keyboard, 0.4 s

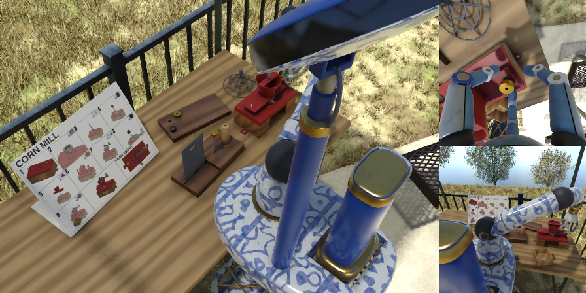R 242 1102 1262, 1 100 0, 97 -1 -23, 52, tips 0 -35 147, 27 15 147, -31 17 147. Base. Camera 1233, 0 77 64, 100 0 0

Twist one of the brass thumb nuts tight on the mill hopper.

> a2 w21 q1 z55 thumb 0 -23 0 index 20 12 0 middle -18 10 1
